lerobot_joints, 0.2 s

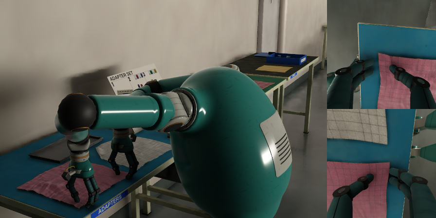R joints 100 14 -77 98 78 -89 -78, 332 121 817, -1 0 -100, -100 -4 1, 34, tips 0 -26 145, 12 25 147, -12 25 147. L joints 73 105 -75 136 -97 63 53, 320 359 817, -1 0 -100, 100 3 -1, 35, tips 0 26 145, 12 -25 147, -12 -26 146. Torso joints 425. Base. Camera -561 1276 1481, 50 -82 -28, -85 -52 -2
{"right_j1.pos": 100.1, "right_j2.pos": 14.4, "right_j3.pos": -76.8, "right_j4.pos": 98.4, "right_j5.pos": 78.4, "right_j6.pos": -88.8, "right_j7.pos": -77.8, "right_grip.pos": 27, "right_thumb_x.pos": 0.0, "right_thumb_y.pos": -26.0, "right_thumb_z.pos": 144.8, "right_index_x.pos": 11.5, "right_index_y.pos": 25.0, "right_index_z.pos": 146.6, "right_middle_x.pos": -11.5, "right_middle_y.pos": 25.0, "right_middle_z.pos": 146.7, "left_j1.pos": 73.0, "left_j2.pos": 105.3, "left_j3.pos": -75.4, "left_j4.pos": 135.6, "left_j5.pos": -96.7, "left_j6.pos": 62.6, "left_j7.pos": 53.4, "left_grip.pos": 27, "left_thumb_x.pos": 0.0, "left_thumb_y.pos": 26.2, "left_thumb_z.pos": 145.1, "left_index_x.pos": 11.5, "left_index_y.pos": -25.4, "left_index_z.pos": 146.7, "left_middle_x.pos": -11.5, "left_middle_y.pos": -25.6, "left_middle_z.pos": 146.5, "t1.pos": 424.5, "forward.pos": 0.0, "left.pos": 0.0, "turn_left.pos": 0.0}

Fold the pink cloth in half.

{"right_j1.pos": 99.9, "right_j2.pos": 14.3, "right_j3.pos": -77.0, "right_j4.pos": 97.9, "right_j5.pos": 78.5, "right_j6.pos": -88.6, "right_j7.pos": -78.2, "right_grip.pos": 27, "right_thumb_x.pos": 0.0, "right_thumb_y.pos": -26.4, "right_thumb_z.pos": 145.5, "right_index_x.pos": 11.5, "right_index_y.pos": 24.0, "right_index_z.pos": 146.6, "right_middle_x.pos": -11.5, "right_middle_y.pos": 24.0, "right_middle_z.pos": 146.7, "left_j1.pos": 72.8, "left_j2.pos": 104.7, "left_j3.pos": -75.6, "left_j4.pos": 135.2, "left_j5.pos": -96.7, "left_j6.pos": 62.7, "left_j7.pos": 53.3, "left_grip.pos": 27, "left_thumb_x.pos": 0.0, "left_thumb_y.pos": 25.6, "left_thumb_z.pos": 146.0, "left_index_x.pos": 11.5, "left_index_y.pos": -23.9, "left_index_z.pos": 146.8, "left_middle_x.pos": -11.5, "left_middle_y.pos": -24.3, "left_middle_z.pos": 146.5, "t1.pos": 423.8, "forward.pos": 0.1, "left.pos": -0.2, "turn_left.pos": 0.0}
